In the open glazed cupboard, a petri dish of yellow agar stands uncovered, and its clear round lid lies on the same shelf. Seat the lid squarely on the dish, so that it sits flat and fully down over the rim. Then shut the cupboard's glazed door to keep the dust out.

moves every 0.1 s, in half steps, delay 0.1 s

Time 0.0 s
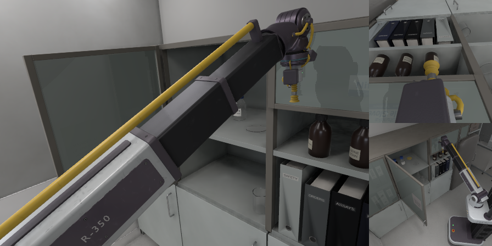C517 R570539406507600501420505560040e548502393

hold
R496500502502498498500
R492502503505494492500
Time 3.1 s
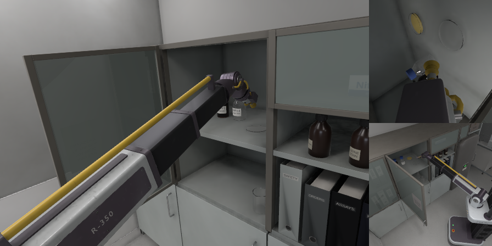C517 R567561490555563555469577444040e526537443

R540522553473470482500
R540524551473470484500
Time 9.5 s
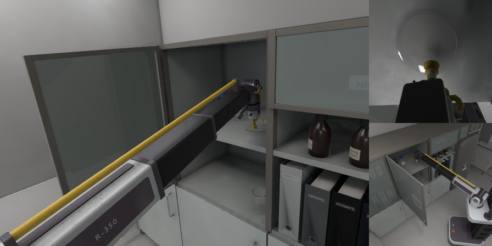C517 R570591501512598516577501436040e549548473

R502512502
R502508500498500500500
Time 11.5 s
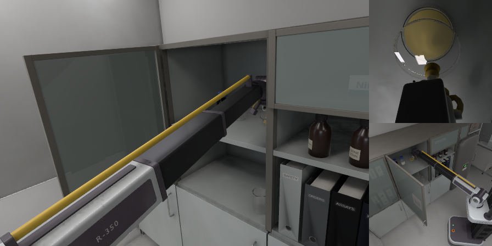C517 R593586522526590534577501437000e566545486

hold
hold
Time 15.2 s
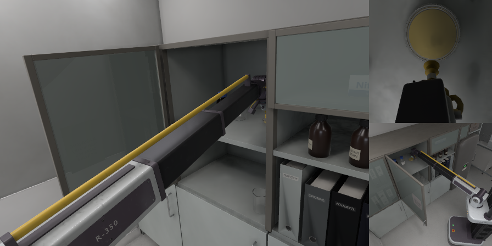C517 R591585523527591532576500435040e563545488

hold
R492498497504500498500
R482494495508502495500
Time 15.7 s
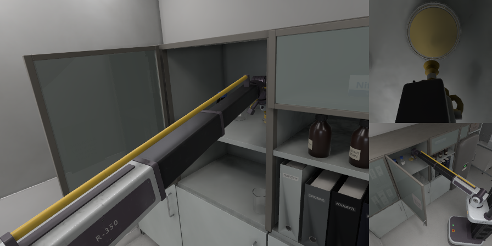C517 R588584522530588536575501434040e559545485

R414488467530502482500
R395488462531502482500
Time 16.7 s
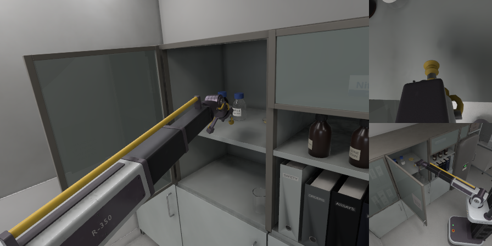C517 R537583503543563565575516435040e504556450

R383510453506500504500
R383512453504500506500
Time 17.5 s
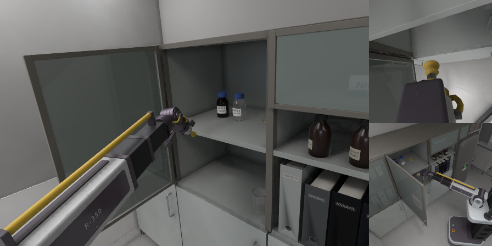C517 R496587486540563566572523435040e466560429

R385512453500502504500
R385514455498502504500
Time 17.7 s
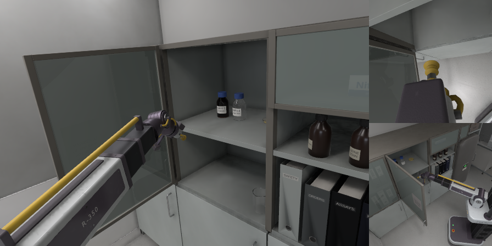C517 R482588480540564566571524434040e456561424

R385514455498502504500
R385514453498504502500
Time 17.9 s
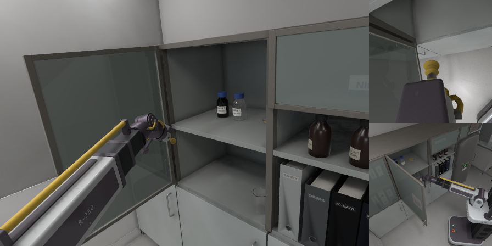C517 R474589477539565565571524434040e447562420

R386512451498504500500
R388514451496504500500
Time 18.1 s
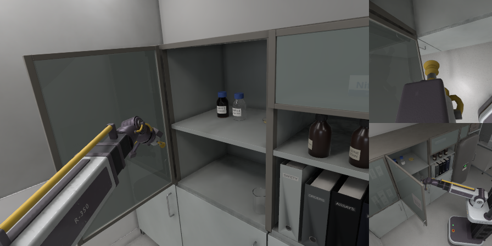C517 R463591472540565565570524433040e437563416

R388514451496506500500
R388514451496506500500
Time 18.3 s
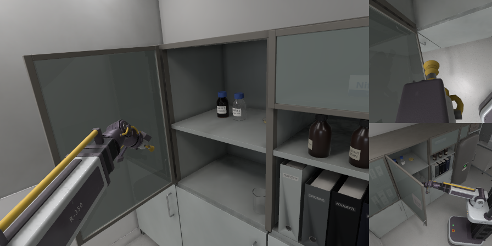C517 R450592466542566563569522431040e428564411

R386514451494506498500
R386514451494506498500
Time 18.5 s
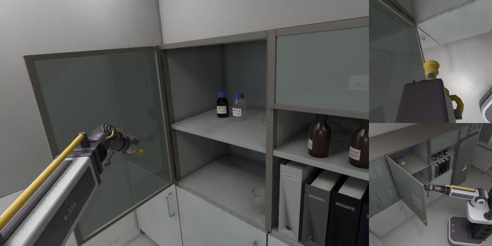C517 R439594461543566561567521429040e418564407

R388516451492508497500
R388516449492508497500
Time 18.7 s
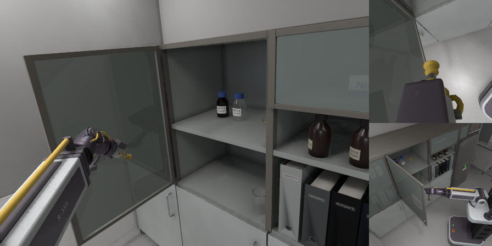C517 R431595458545567559566519428040e409565404

R388514449492508497500
R390514447492508497500
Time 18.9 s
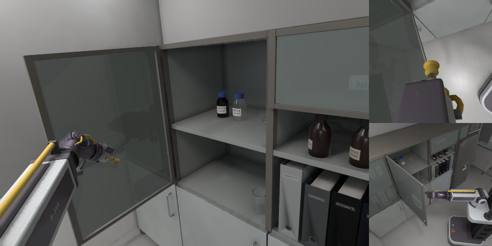C517 R420596453548568556564517425040e400566401

R390516447494510498500
R390518445494510498500
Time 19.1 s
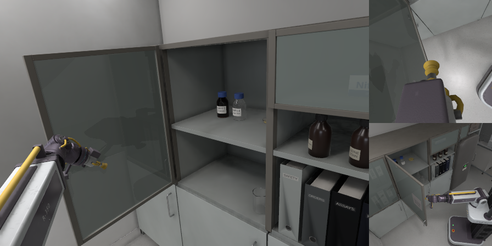C517 R407598447550569552562514422040e390567398

R390518445494508498500
R390518447496508500500
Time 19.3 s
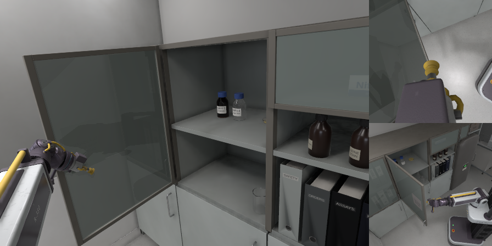C517 R396600441553569550559512420040e381568395

R387520453498508502500
R387522463498508504500
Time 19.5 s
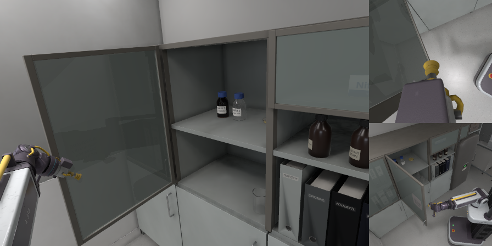C517 R388601438554569548558512419040e372570392

R383526485498508504500
R387528511500510502500
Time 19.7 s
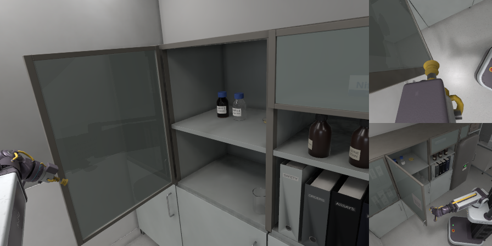C517 R378603434554570547556512418040e362571391

R402530548500514500500
R422530576496516498500
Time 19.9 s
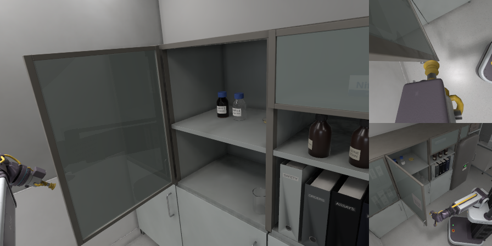C517 R365606437556570544552512415040e353573396

R462530595489522493500
R502528596481526488500
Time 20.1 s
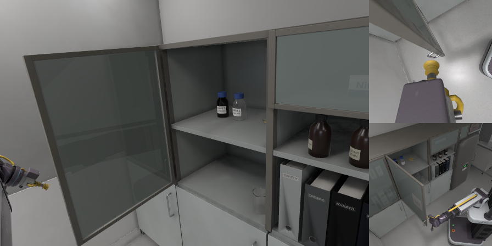C517 R360609443559570541548510413040e345576407

R537524583477528484500
R555520565476526480500
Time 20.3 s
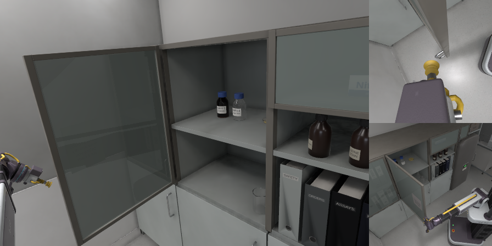C517 R361611453565570530540502408040e344578420

R561514545478524480500
R557508535479520482500
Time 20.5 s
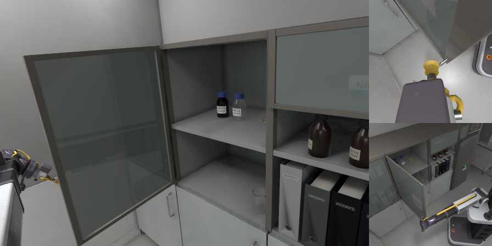C517 R368613459573566516530490405040e345581430

R544506524483516487500
R531504515489510491500
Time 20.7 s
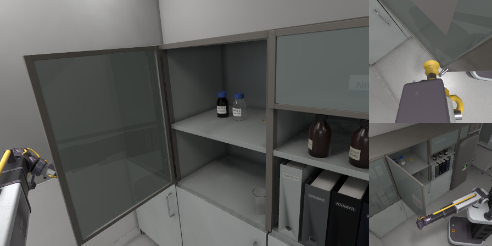C517 R372614461576564510525485404040e348583436

hold
R506500500498502498500
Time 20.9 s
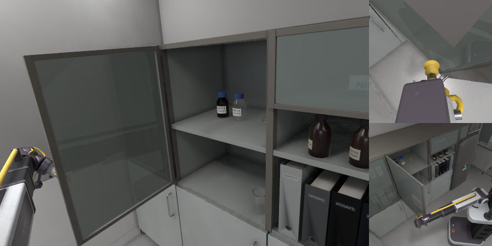C517 R375614463578562505521481404040e349583438

hold
hold
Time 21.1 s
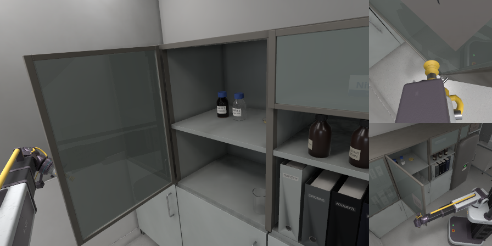C517 R375614463579562505521480404040e349583439

R508500495
R517500485
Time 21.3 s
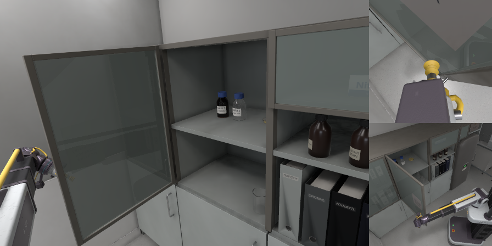C517 R375614463579562505521480404040e349584438

R528500476
R535500469
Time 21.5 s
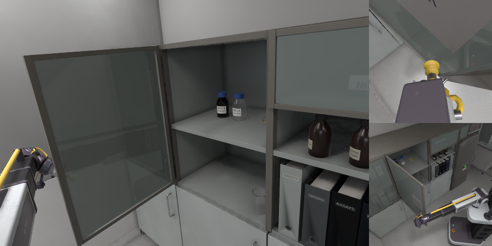C517 R377614461579562505521480404040e351584436

R545500461500502500500
R558500452500504500500
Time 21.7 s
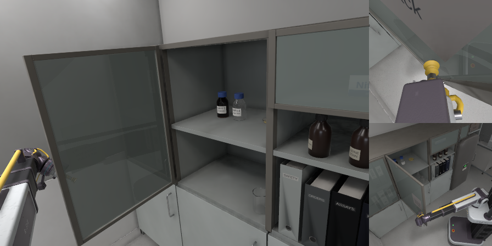C517 R381614457579562504521480404040e355583433

R575502442500506500500
R587502437500508502500
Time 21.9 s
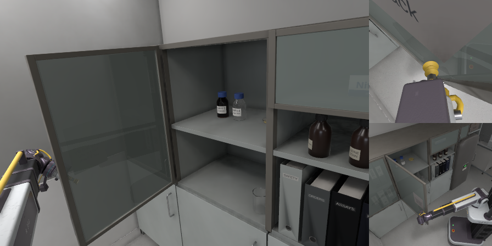C517 R387615452579562503519480404040e361584428

R600502432498508500500
R606502434498508500500
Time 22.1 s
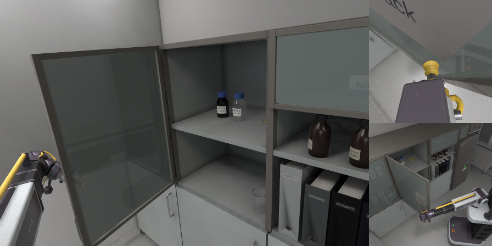C517 R394615447578562501517480403040e369583423

R609502438500508498500
R611502443500508500500
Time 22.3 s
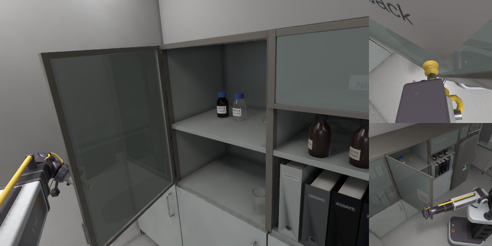C517 R404615441579562499515480403040e378584417

R615502447500508498500
R616502451500508498500
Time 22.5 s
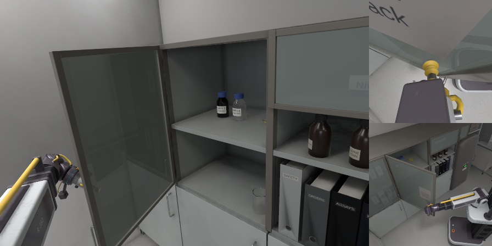C517 R418615435579562496511480403040e387584413

R618502457502508498500
R619500461502508498500
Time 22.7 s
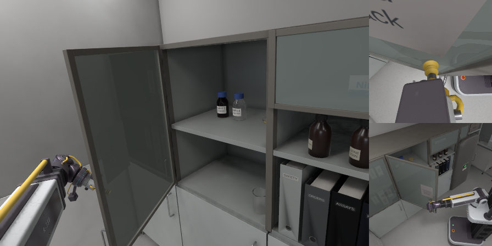C517 R429615431579561494508480402040e397584409

R621500468504506498500
R622500474504506496500
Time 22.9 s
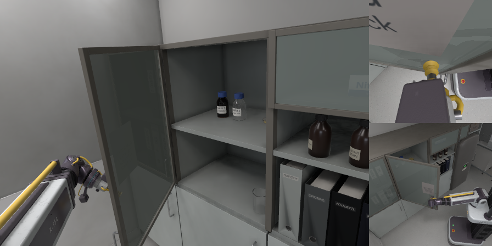C517 R441616427579561493506481402040e406584406

R622500480504506496500
R624500486506504496500
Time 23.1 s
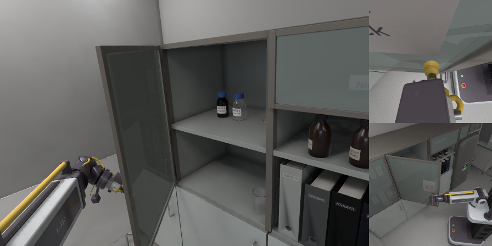C517 R449616426579560493504482402040e415585404

R623500492508502499500
R625498496508502499500
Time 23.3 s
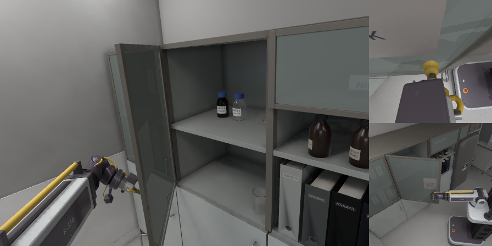C517 R464616424580560493503485401040e425585403

R626498504510502497500
R626498510510502497500
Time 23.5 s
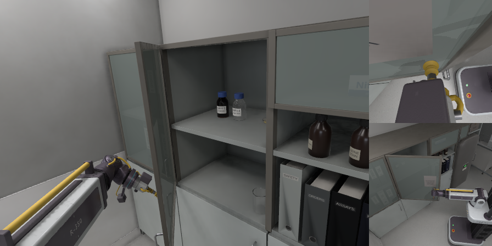C517 R473616424580560494502487401040e434585403

R625500516512500497500
R623498520512500499500
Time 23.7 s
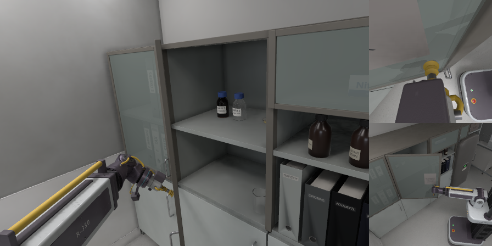C517 R485615425580559495501490400040e444585404

R622498526512498499500
R620498532512498499500
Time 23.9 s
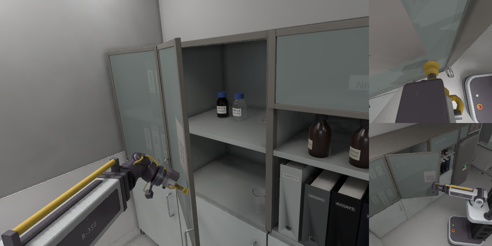C517 R500615428580560498502495400040e453585405

R619500538512498499500
R617500543514498501500
